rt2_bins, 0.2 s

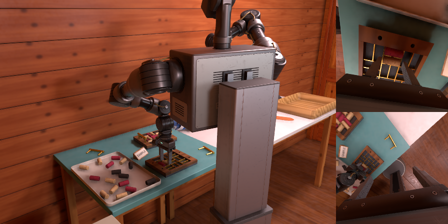R 380 -181 352, 0 0 -100, -27 -96 0, 110. L 409 75 39, 0 0 -100, 97 25 0, 55. Base. Camera -851 641 766, 86 -40 -32, -43 -91 -1

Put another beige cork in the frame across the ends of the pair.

0 128 128 128 128 128 128 0 128 130 136 128 128 128 128 128 128 128
